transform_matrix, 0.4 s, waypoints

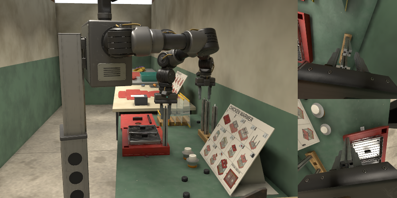R 339 -38 200, 0 0 -100, -98 21 0, 24. L 667 155 246, 0 0 -100, 98 -22 0, 45. Base. Camera -159 -1307 566, 30 93 -20, 95 -31 0
right matrix: -0.214 -0.977 0.001 0.339 -0.977 0.214 0.002 -0.038 -0.002 -0.001 -1.000 0.200; gripper: 0.024
left matrix: 0.218 0.976 0.000 0.667 0.976 -0.218 0.003 0.155 0.003 -0.001 -1.000 0.246; gripper: 0.045
base: 0.000 0.000 0.000

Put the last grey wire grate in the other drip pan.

right matrix: -0.213 -0.977 -0.002 0.339 -0.977 0.213 0.000 -0.038 0.000 0.002 -1.000 0.190; gripper: 0.040
left matrix: 0.210 0.978 0.001 0.667 0.978 -0.210 0.003 0.154 0.004 0.000 -1.000 0.198
